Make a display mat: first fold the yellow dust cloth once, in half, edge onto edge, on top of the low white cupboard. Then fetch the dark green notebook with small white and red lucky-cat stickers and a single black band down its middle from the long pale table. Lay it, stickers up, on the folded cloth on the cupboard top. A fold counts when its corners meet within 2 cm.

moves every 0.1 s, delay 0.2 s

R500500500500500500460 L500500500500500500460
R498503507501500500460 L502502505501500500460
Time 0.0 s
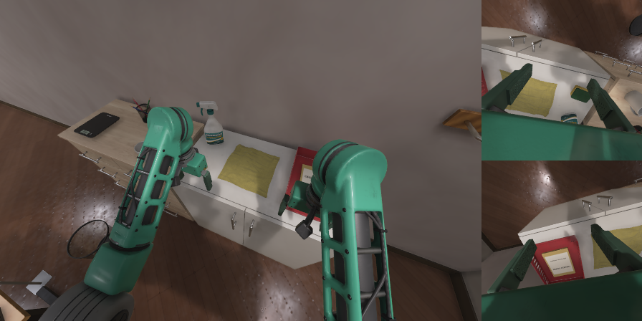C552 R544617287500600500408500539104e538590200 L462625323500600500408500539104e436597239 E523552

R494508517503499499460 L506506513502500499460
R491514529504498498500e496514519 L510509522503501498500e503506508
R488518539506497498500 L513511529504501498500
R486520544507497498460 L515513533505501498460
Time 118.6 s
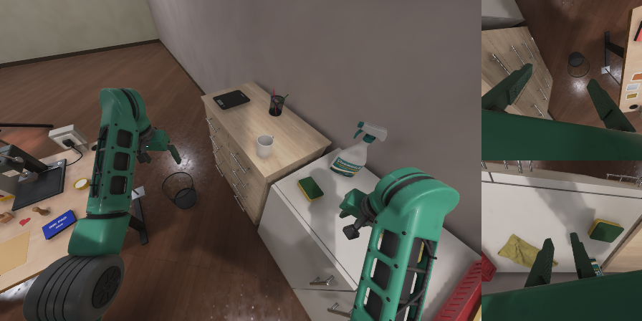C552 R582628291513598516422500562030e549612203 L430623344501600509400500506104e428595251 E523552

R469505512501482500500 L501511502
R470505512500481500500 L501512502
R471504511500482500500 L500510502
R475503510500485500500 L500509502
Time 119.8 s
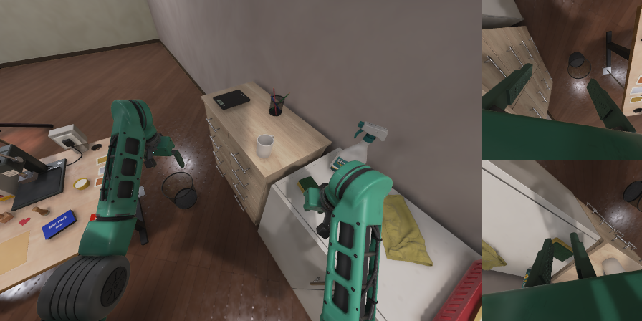C552 R560631299504598520402500519030e543613204 L430631346501600509400500506104e428600252 E523552

E588487
E612483
E617482
E604484
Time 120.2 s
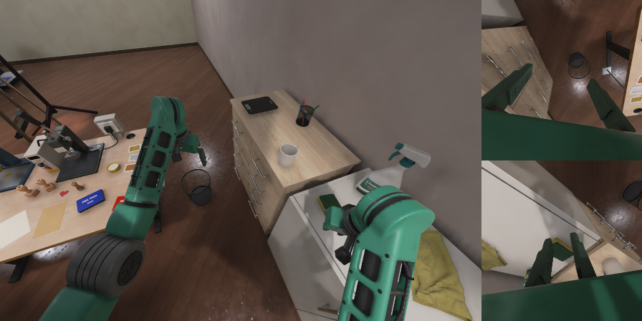C549 R577632278510598518412500547030e533614193 L467632361503600508406500535104e437601272 E540549

E574488
hold
hold
hold
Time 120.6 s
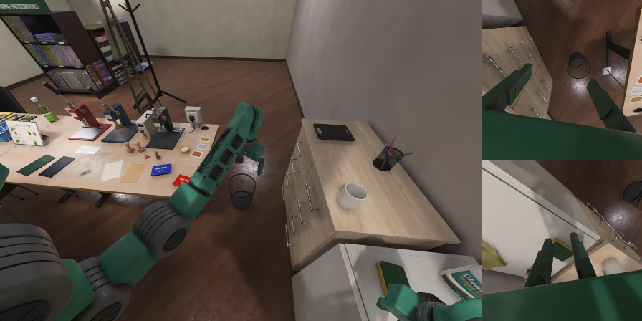C546 R589633248515598513433500575030e518615183 L514633364506600507424500565104e455602291 E560546

hold
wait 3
B499501500
B496503500
B491505500
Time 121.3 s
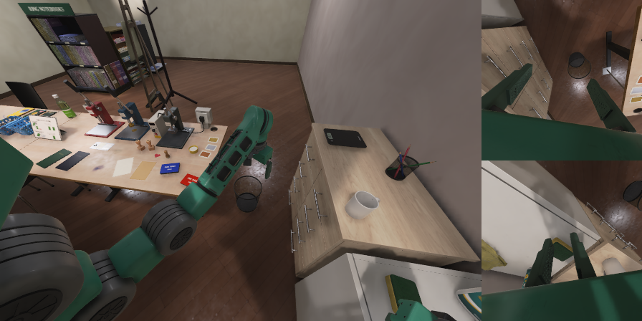C546 R589633245516598513436500577030e516616183 L519633363506600507427500568104e457602292 E562546

B486508500
B481512500
B477515500
B472517500
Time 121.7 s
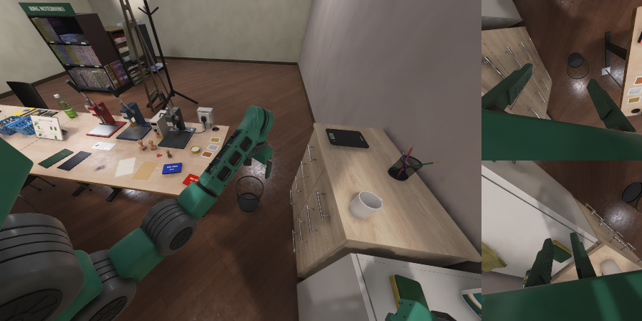C546 R590633245516598513436500577030e517615183 L519633363506600506427500568104e458602292 E562546

B468519501
R499500499 B465521501
B461524500
B457527500
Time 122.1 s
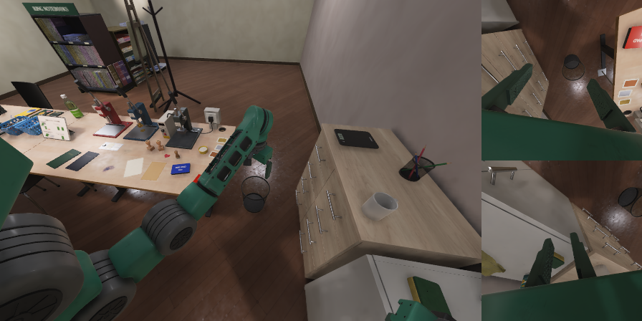C546 R589633245516598513436500577030e516615183 L519633363506600506427500568104e457602292 E562546

B453529500
B450530501
B447532501
R500500500 B445534500
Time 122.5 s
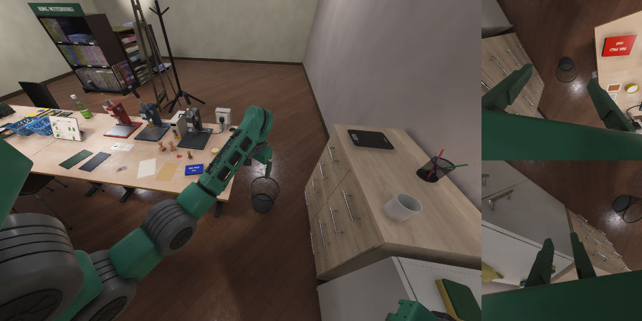C546 R589633245516598513436500577030e516615183 L519633364506600507427500568104e457602292 E562546

B443535500
B441537500
B439538501
B437538501
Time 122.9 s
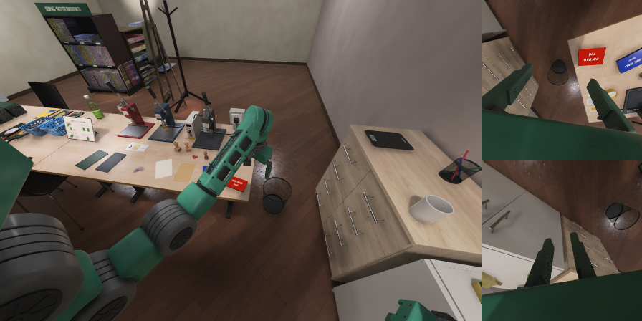C546 R590633245516598513436500577030e516615183 L519633363506600507427500568104e457602292 E562546

B436539501
B436540500
B436540500
B434540500
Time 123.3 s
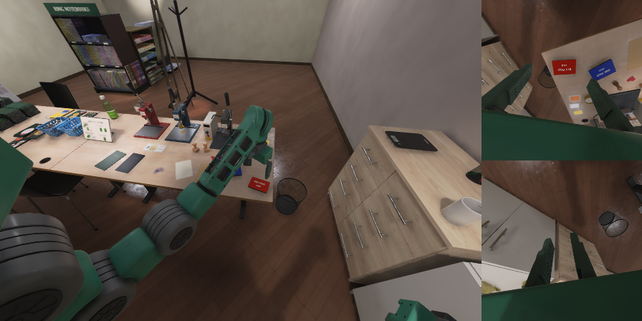C546 R589633245516598513436500577030e516615183 L519633363506600506427500568104e457602292 E562546

B435540501
B436539501
B437539501
B437538500
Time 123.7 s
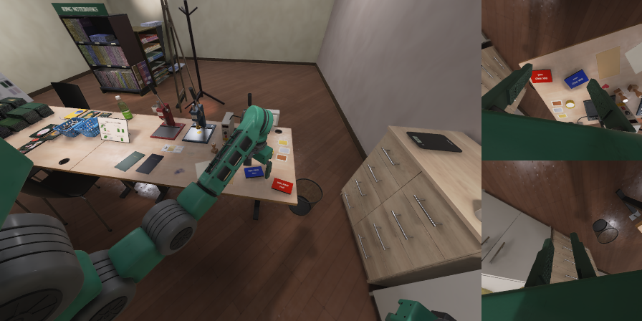C546 R589633245516598513436500577030e520615182 L519633363506600506427500568104e461602292 E562546

B440537500
B442536501
B444535501
B445533500
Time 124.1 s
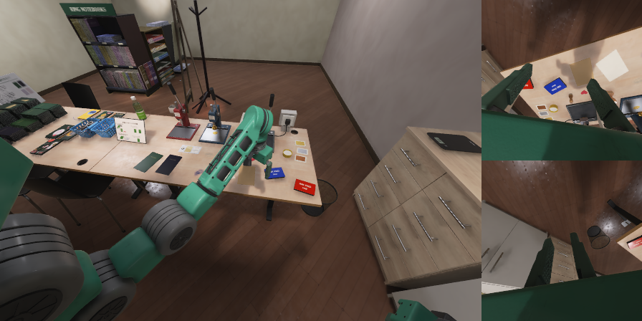C546 R589633245516598513436500577030e520615182 L519633363506600506427500568104e461602292 E562546

B448532500
B452530501
B455528501
B459525500
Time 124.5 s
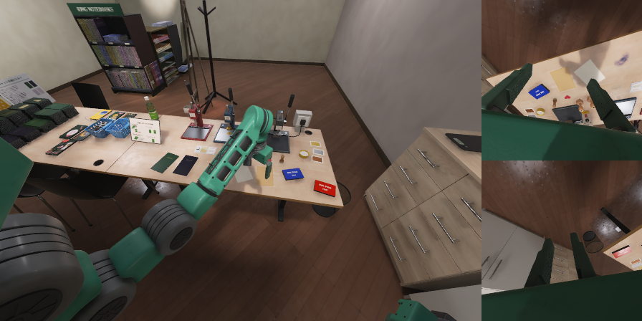C546 R589633245516598513436500577030e516615183 L519633363506600506427500568104e457602292 E562546

B463523500
B466520500
B470518500
B475516500
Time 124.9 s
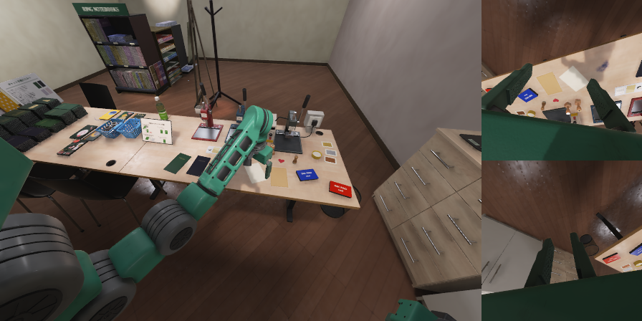C546 R589633245516598513436500577030e518615183 L519633363506600506427500568104e459602292 E562546

B480513500
B484510500
B488507500
B492504501
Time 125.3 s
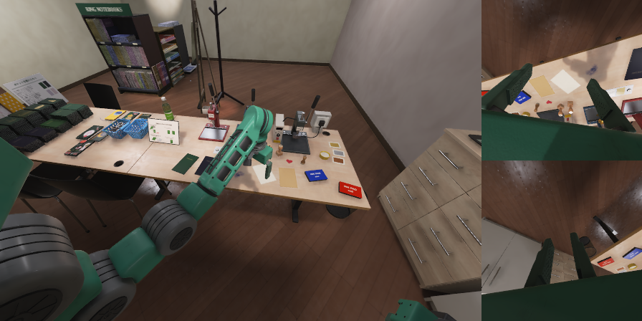C546 R589633245516598513436500577030e516615183 L519633364506600507427500568104e457602292 E562546

hold
hold
hold
hold
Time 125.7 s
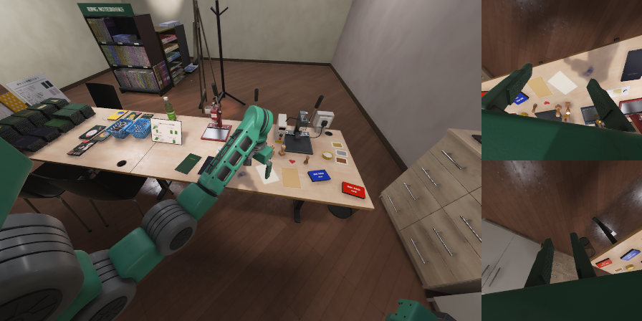C546 R589633245516598513436500577030e516615183 L519633363506600507427500568104e457602292 E562546

hold
hold
B498502500
B494505500
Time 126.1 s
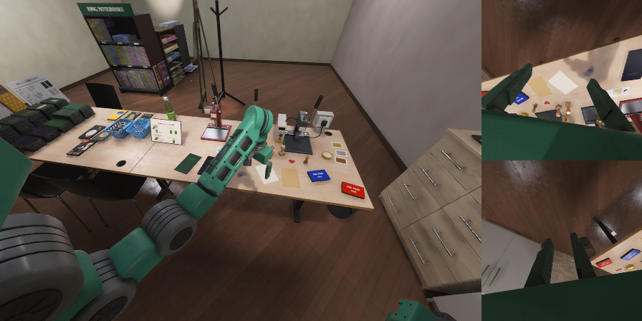C546 R589633245516598513436500577030e516615183 L519633363506600507427500568104e457602292 E562546

B490509500
B486513500
B482516500
B478519500
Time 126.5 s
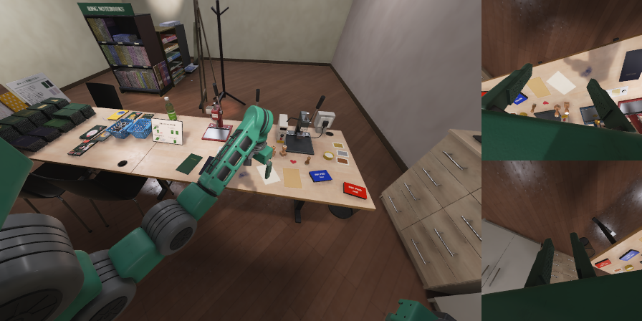C546 R589633245516598513436500577030e516615183 L519633363506600507427500568104e457602292 E562546

B475522500
B471526500
B468529500
B464532500
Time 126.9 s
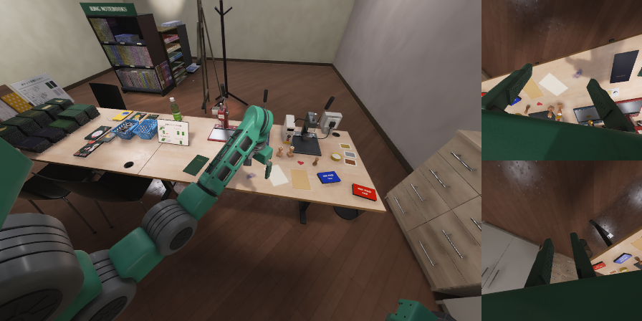C546 R589633245516598513436500577030e518615182 L519633363506600506427500568104e459602292 E562546

B461534500
B458537500
B456539500
B453542500
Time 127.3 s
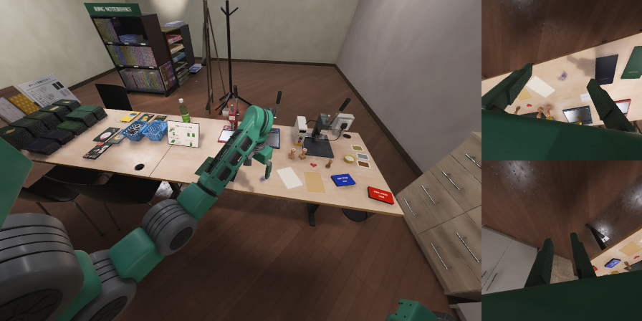C546 R589633245516598513436500577030e519615182 L519633363506600507427500568104e460602291 E562546

B451544500
B449546500
B448546500
B446548500
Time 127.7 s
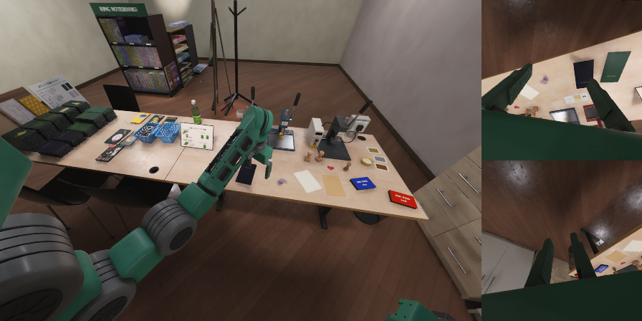C546 R589633245516598513436500577030e516615183 L519633363506600507427500568104e457602292 E562546

B445549500
B444550500
B443551500
B444550500
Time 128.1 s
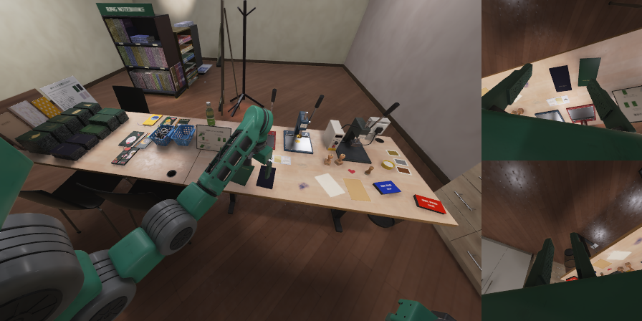C546 R589633245516598513436500577030e520615182 L519633363506600507427500568104e461602291 E562546

B443551500
B443551500
B443550500
B444549500
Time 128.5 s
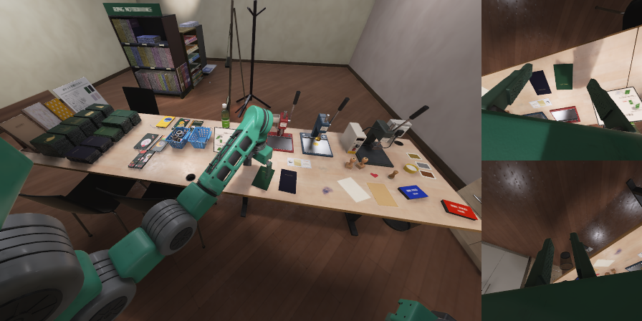C546 R589633245516598513436500577030e516615183 L519633363506600507427500568104e457602292 E562546

B445549500
B447548500
B448546500
B450544500
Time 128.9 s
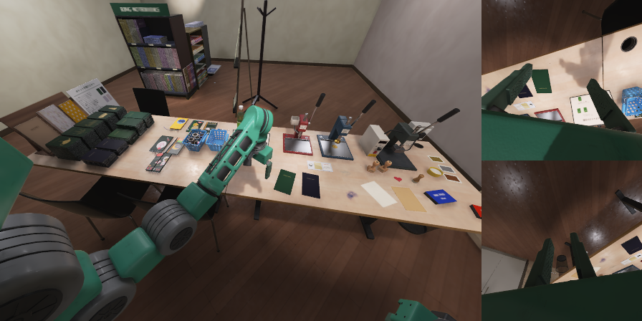C546 R589633245516598513436500577030e516615183 L519633363506600507427500568104e457602292 E562546

B453542500
B455541500
B457538500
B460535500
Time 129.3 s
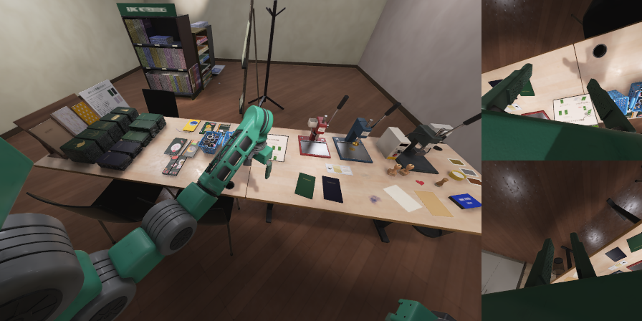C546 R589633245516598513436500577030e519615182 L519633363506600506427500568104e460602291 E562546

B463533500
B467530500
B470527500
B473524500
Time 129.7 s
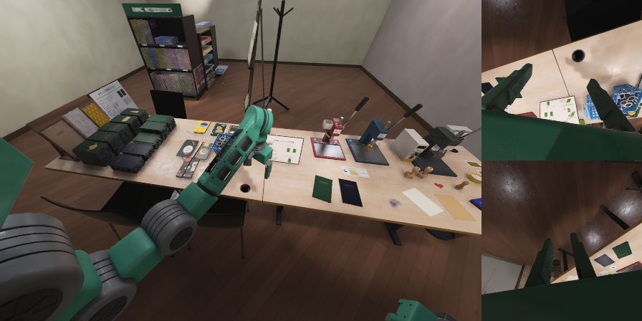C546 R589633245516598513436500577030e516615183 L519633363506600507427500568104e457602292 E562546

B476521500
B480518500
B485514500
B488510500
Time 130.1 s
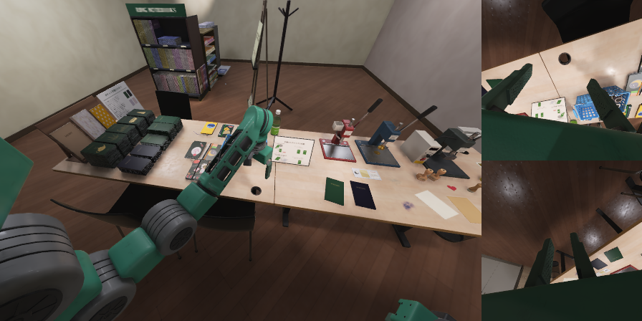C546 R589633245516598513436500577030e518615182 L519633363506600507427500568104e459602292 E562546

B492507500
hold
hold
hold
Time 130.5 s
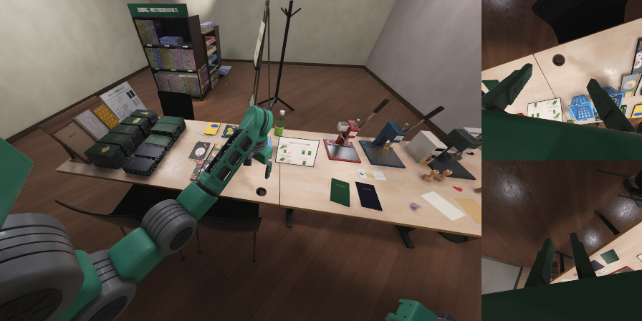C546 R589633245516598513436500577030e516615183 L519633363506600506427500568104e457602292 E562546

hold
hold
hold
hold
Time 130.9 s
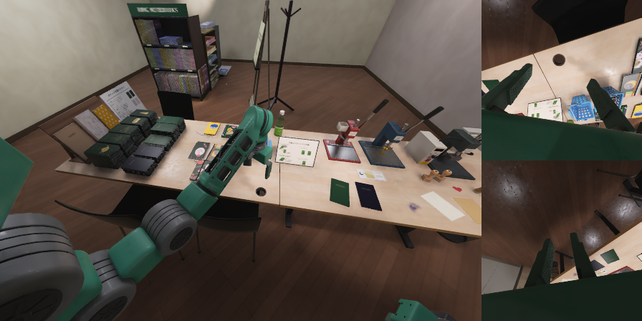C546 R589633245516598513436500577030e516615183 L519633363506600507427500568104e457602292 E562546

L488503508500497500500
L475506516499493501500
L462510524498490501500
L457512528498489501500
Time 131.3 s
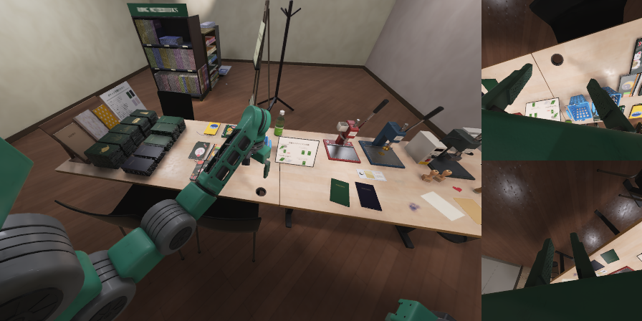C546 R589633245516598513436500577030e516615183 L514634367505600506423500564104e455603293 E562546

L454514530498488501500
L455515530499489501500
L456515529499490501500
L457517528499490501500e487502512
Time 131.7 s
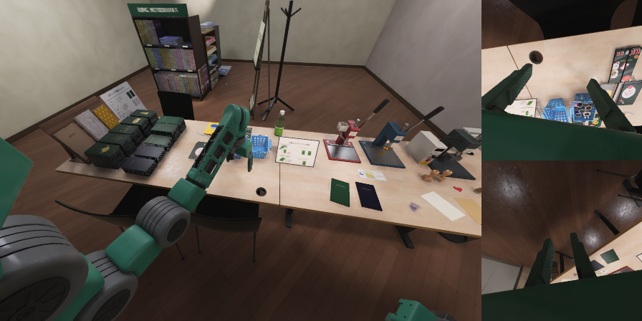C546 R589633245516598513436500577030e516615183 L496640379503600504414501551104e450605297 E562546

L458517528499490501500e488500512
L458519527499491501500
L459518526499492501500
L461519525500493501500
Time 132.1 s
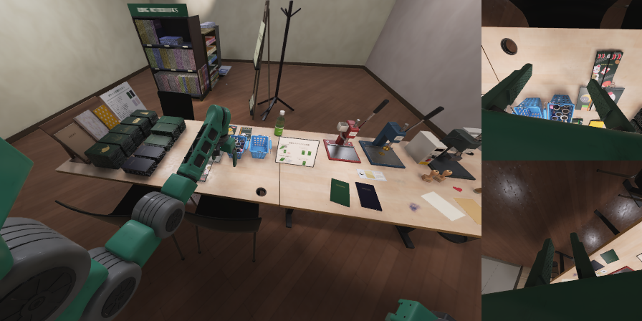C546 R589633245516598513436500577030e516615183 L480646390502600503408501540104e446605302 E562546

L462519525500493500500
L463521524500494500500
L464521524500494501500
L465523524499495501500
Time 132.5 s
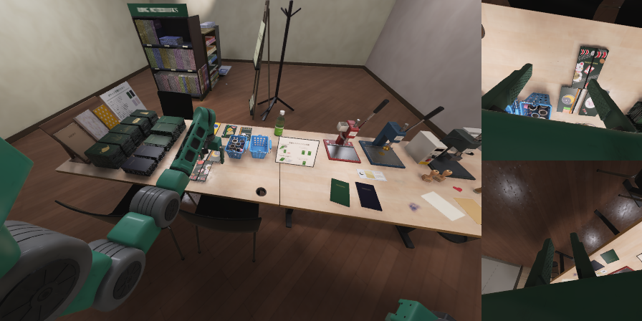C546 R589633245516598513436500577030e516616183 L462655402501600501404501529104e440606310 E562546

L467524523500496500500
L468525522500496500500
L473522517500496501500
L480517513
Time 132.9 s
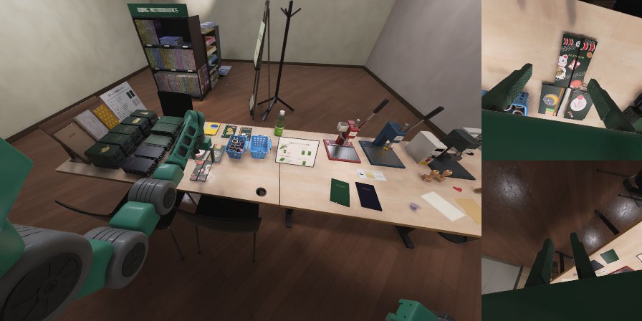C546 R589633245516598513436500577030e516616183 L447666411500600500402501522104e436605318 E562546

L489510507
hold
L500500501
hold
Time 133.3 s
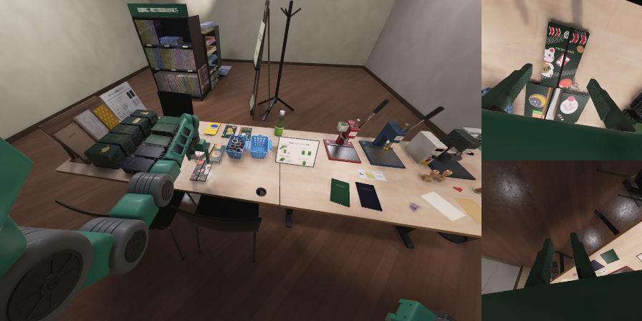C546 R589633245516598513436500577030e516616183 L442670415500600500402500520104e434604321 E562546

hold
L501508500500499500500
L501518499
L501527498
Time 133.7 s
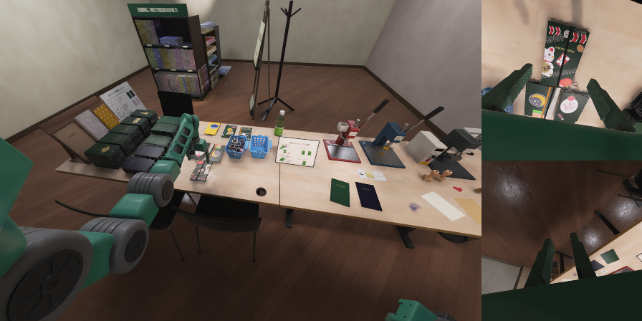C546 R589633245516598513436500577030e516615183 L442670415500600500402500520104e434604321 E562546

L501529499500499499500e500504501
L501527500e500502501
L500521500e500501501
L500513500
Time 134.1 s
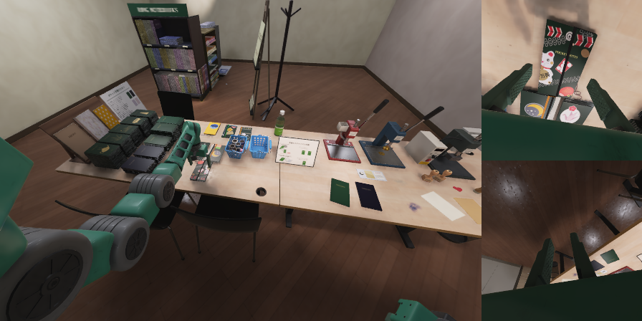C546 R589633245516598513436500577030e516615183 L442683415500600499402500519104e434606322 E562546

L500504500501500500500
hold
hold
L500501500
